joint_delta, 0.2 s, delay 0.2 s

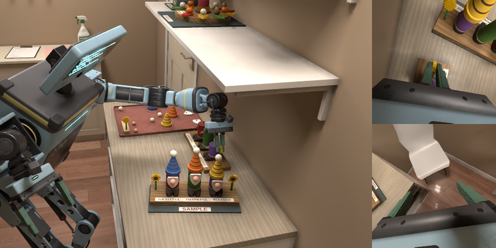R joints 151 101 -82 134 -93 98 -136, 367 -471 267, 55 -14 -82, -25 -97 0, 110. L joints 106 29 -57 57 -99 86 -37, 701 232 108, 21 -36 -91, -87 -49 0, 10. Torso joints 372. Base. Camera 840 -1062 920, -20 86 -48, 97 25 5

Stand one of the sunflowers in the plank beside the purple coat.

L493503500502499494497490 B500500500
